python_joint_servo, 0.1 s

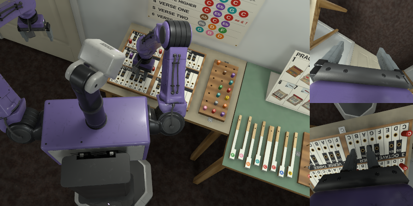R joints 139 4 11 115 4 -41 46, 407 -178 80, -19 9 -98, 41 91 1, 29. L joints 151 25 16 97 -12 -75 40, 521 271 254, 0 0 -100, 0 100 0, 94. Torso joints 735. Base. Camera -269 -92 1290, 40 -11 -91, -8 -99 8
right.servo_j([2.428, 0.077, 0.183, 2.003, 0.074, -0.722, 0.810])
right.gripper.move(0.029)
left.servo_j([2.642, 0.429, 0.280, 1.687, -0.208, -1.300, 0.703])
left.gripper.move(0.094)
torso.move(0.735)
base.move(0.000, 0.000, 0.000)

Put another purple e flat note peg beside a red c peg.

right.servo_j([2.489, 0.189, 0.040, 2.100, -0.003, -0.688, 0.691])
